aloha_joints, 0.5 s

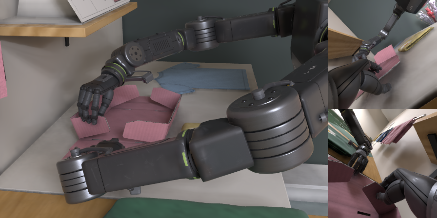R joints 78 12 -86 70 105 -25 -29, 602 143 83, 16 43 -89, 32 83 46, 1, tips 12 30 104, 18 42 105, 3 44 104, -10 46 102, -24 41 92. L joints 74 58 -96 68 -15 72 73, 519 259 19, 2 -54 -84, -3 84 -54, 49, tips 18 -28 105, 17 -89 104, 3 -90 105, -11 -90 102, -23 -88 86. Torso joints 617. Base. Camera 326 925 429, 13 -92 -37, -99 -14 -1
[1.298, 1.010, -1.684, 1.180, -0.270, 1.252, 1.276, 0.61, 0.018, -0.028, 0.105, 0.017, -0.089, 0.104, 0.003, -0.090, 0.105, -0.011, -0.090, 0.102, -0.023, -0.088, 0.086, 1.365, 0.218, -1.507, 1.217, 1.835, -0.437, -0.512, 0.01, 0.012, 0.030, 0.104, 0.018, 0.042, 0.105, 0.003, 0.044, 0.104, -0.010, 0.046, 0.102, -0.024, 0.041, 0.092, 0.617, 0.000, 0.000, 0.000]

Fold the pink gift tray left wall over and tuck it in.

[1.298, 1.005, -1.683, 1.217, -0.274, 1.212, 1.288, 0.61, 0.018, -0.028, 0.105, 0.017, -0.090, 0.104, 0.003, -0.090, 0.105, -0.011, -0.090, 0.102, -0.023, -0.088, 0.086, 1.365, 0.220, -1.507, 1.221, 1.834, -0.433, -0.509, 0.00, 0.015, 0.048, 0.097, 0.017, 0.034, 0.101, 0.003, 0.041, 0.103, -0.011, 0.043, 0.101, -0.023, 0.041, 0.092, 0.617, 0.000, 0.000, 0.000]
